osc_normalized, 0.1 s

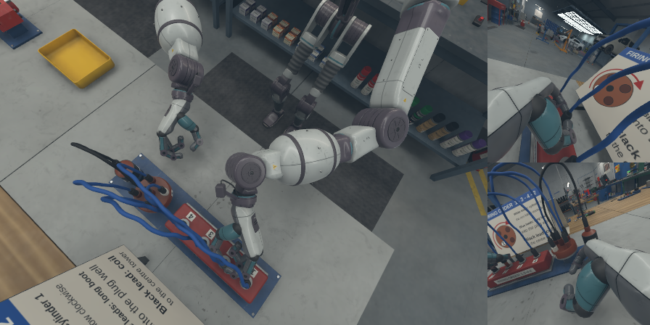R 877 -28 62, 24 77 -59, 95 -30 -1, 13, tips 24 34 133, 26 82 135, 9 54 93. L 1046 266 113, 84 -5 -54, -5 -100 3, 5, tips 24 -39 133, 27 -74 135, 9 -56 79. Base. Camera 994 231 719, -31 -16 -94, -64 77 8

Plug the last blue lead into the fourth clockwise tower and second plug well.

[0.000, 0.000, 0.000, 0.000, 0.000, 0.000, 0.77, 0.000, 0.000, 0.000, 0.000, 0.000, 0.000, 0.000, 0.000, 0.000, -0.001, -0.001, -0.020, 0.000, 0.000, 0.000, 1.00, 0.010, -0.015, -0.010, 0.006, 0.015, -0.015, 0.000, 0.000, 0.000, 0.000, 0.000, 0.000]
